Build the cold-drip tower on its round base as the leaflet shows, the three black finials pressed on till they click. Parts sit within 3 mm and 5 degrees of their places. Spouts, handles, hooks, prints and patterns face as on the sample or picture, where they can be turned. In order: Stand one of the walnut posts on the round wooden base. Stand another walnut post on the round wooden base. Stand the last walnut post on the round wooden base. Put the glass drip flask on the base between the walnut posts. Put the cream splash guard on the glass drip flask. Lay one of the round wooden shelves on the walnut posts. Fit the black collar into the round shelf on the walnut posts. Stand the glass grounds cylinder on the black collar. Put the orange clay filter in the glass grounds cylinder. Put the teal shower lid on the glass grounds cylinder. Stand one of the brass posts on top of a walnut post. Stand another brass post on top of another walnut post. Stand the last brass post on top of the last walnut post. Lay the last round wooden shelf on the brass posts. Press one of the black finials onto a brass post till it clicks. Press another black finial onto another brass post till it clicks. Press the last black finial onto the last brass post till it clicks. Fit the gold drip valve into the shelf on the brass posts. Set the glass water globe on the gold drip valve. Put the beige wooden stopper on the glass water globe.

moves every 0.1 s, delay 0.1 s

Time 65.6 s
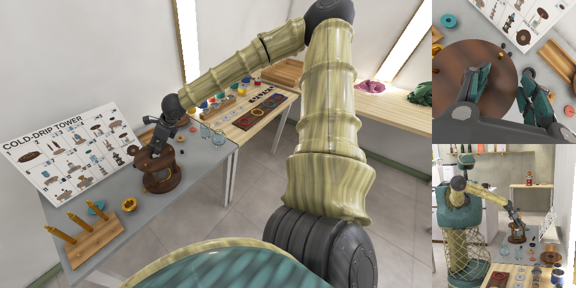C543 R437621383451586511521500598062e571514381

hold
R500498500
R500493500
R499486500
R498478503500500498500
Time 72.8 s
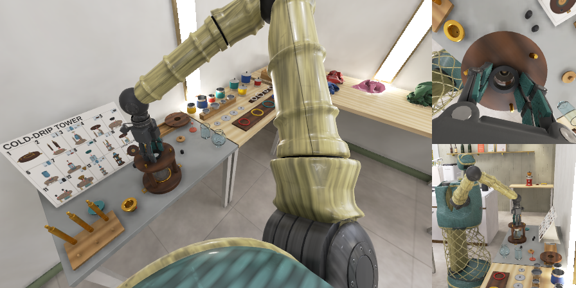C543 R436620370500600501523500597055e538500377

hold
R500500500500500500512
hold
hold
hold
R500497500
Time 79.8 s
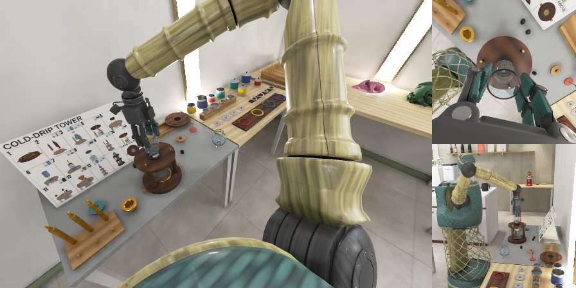C543 R436600370500600500522500597056e546493371

hold
hold
R500501500
R500502500501500500500
R499503499
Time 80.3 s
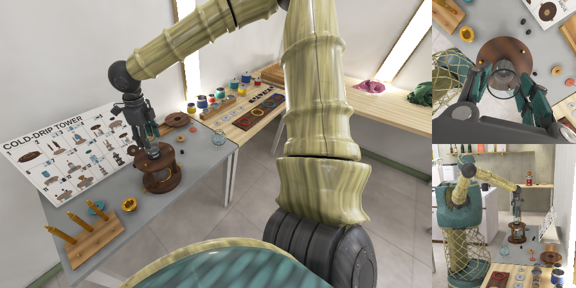C543 R436601370500600500523500597056e546494372

R499503499
R500504500
R500505500
R500505500
R500504499
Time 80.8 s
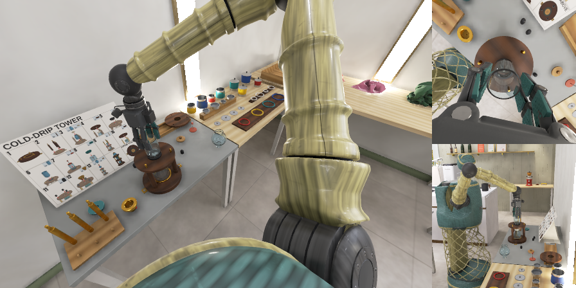C543 R436603370500600501523499597056e544494372

R500504499
R500504500
R500503500
hold
R500499499
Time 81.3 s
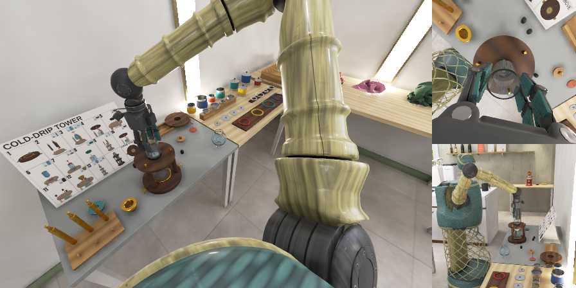C543 R436606370500600501523499597056e544494372

hold
hold
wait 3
R499500500500500500513
hold
hold
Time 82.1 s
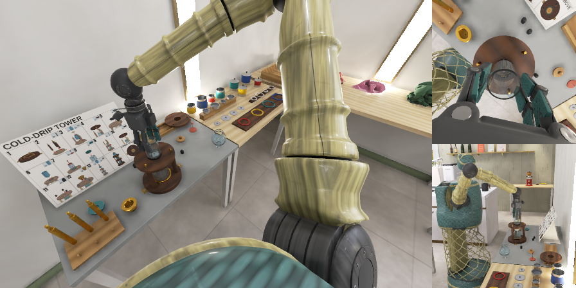C543 R436606370500600501523499597066e543494372

hold
R500497499
R500491499
R500483500
R501474502
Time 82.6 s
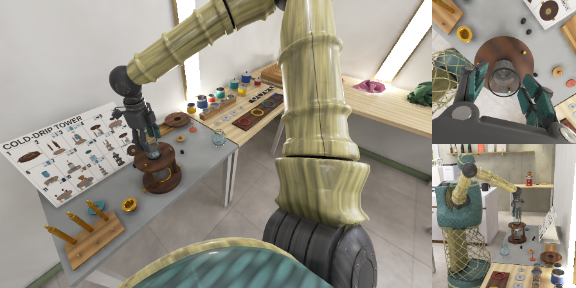C543 R436603370500600501522499597069e544494372

R503471509500500502496e518497496
R506479523501500505500e527506502
R510492537502500508495e533514507
R513504547502500510500e536521511
R514512550502500511496e536526513
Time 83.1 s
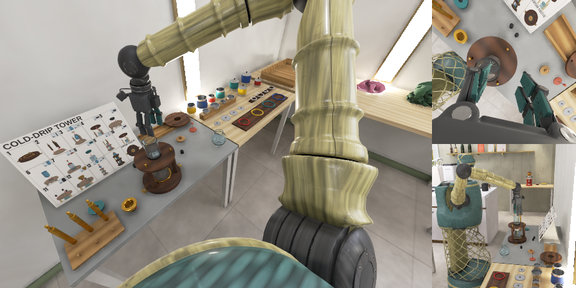C543 R439593382491600503522499597060e555495371

R514518550503501511500e534530513
R513522548503501510496e531532513
R513525547503500510500
R512527547503500510496
R513528547503500510500
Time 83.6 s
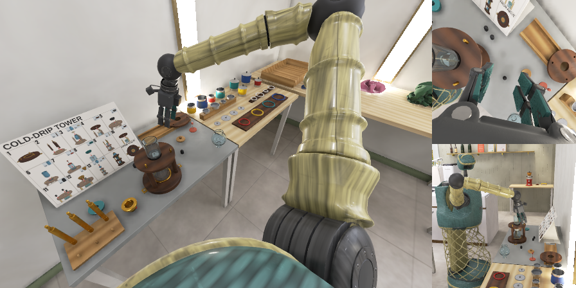C543 R447604408472596507523500597049e573511378

R512527547503500510496e523535510
R512527547503500510500
R513527546503500511496
R512526546503500511500
R512526546503500510496
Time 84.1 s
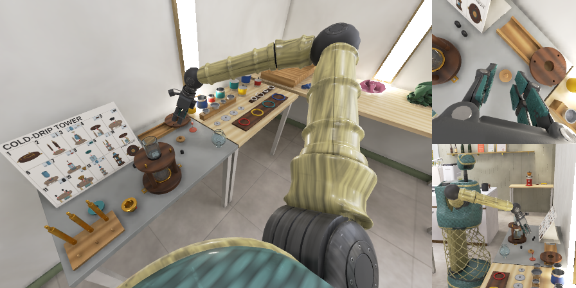C543 R454619434455589510523500597039e584529383

R512527547503501510500e512537507
R512527545503501510497
R512525542503500510500
R509519536502500508500
R506513525502500506500
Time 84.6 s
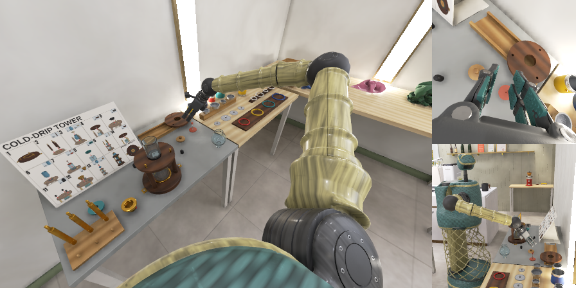C543 R460632456441580514523500597031e589547387

R503507514
R501502505501501502500
R499500500
hold
hold
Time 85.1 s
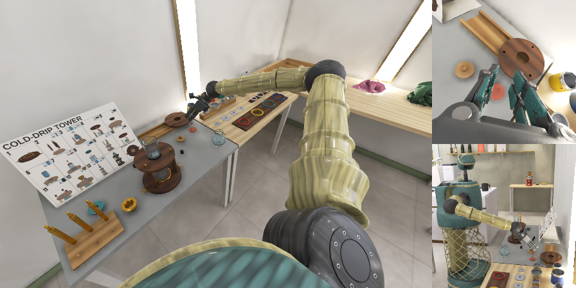C543 R462636464437576515523500597031e590553388

hold
R499503499
R499507499
R499513499
R499516499
R499514499500499499500
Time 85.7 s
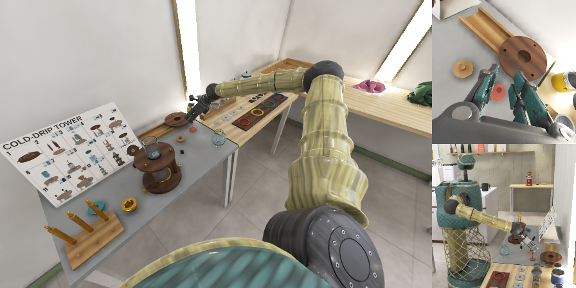C543 R462640463437576515523500597031e589553388

R500509500500499499468
R500504500
hold
hold
hold
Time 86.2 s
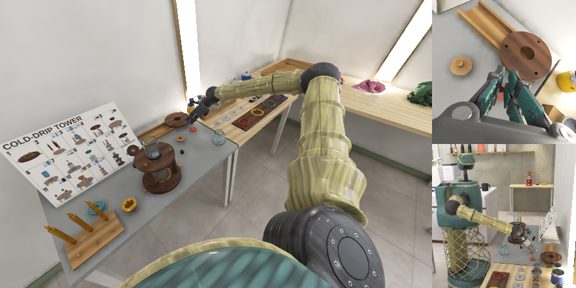C543 R462644464437577515523500597011e588555389

hold
R499499499
R499494499
R499487498
R498475491e509493495
R495466481e511487493
R491463471
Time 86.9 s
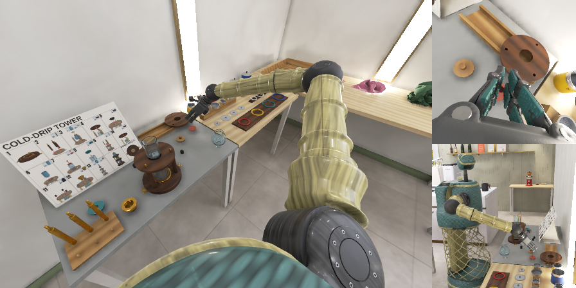C543 R461638462437576515523500597011e590553388

R488464463
R487466459500500500500
R488467458
R487468458e508483491
R487469457e506484492
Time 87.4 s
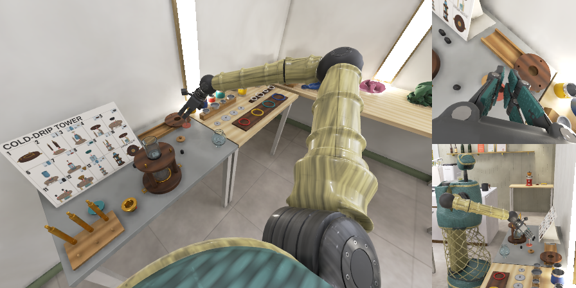C543 R456620443437576515523499597011e595542383

R487469457e505483492
R487468457
R487468458
R487469458
R487469458e499482493
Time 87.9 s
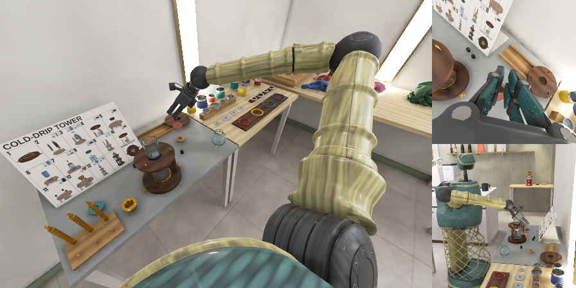C543 R449603421437576515523500597011e597532378

R487469458
R488469458
R488469458
R487470457
R486472456e491476491
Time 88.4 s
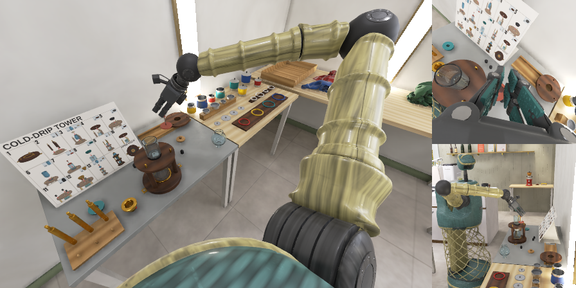C543 R443587398437576515523500597011e596520374

R486478453e488476492
R486485454e486476492
R488496461e485480494
R491508471e486486498
R495513484e490494501
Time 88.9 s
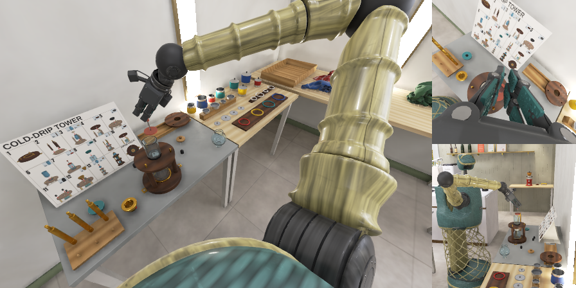C543 R436577375437576515523500597011e589506369

R499513494e495500503
R500508498e498502502
hold
hold
hold
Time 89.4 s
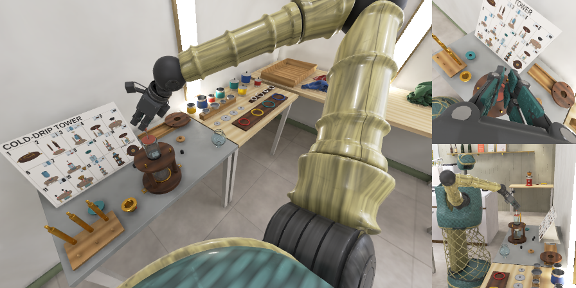C543 R435582370437576515523500597011e586505370

R500500500
hold
R500500501
hold
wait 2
R499501500501500500500
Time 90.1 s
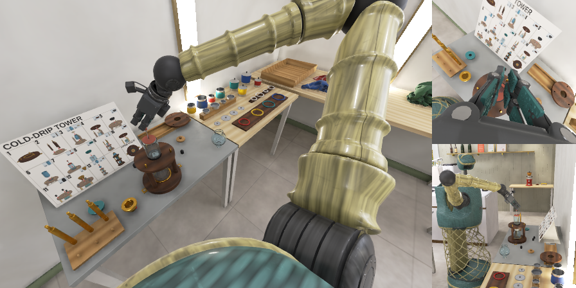C543 R435582371437576515523500597011e586505370

R499503499
R500504499501500500500
R500504499
R500505500
R500506500
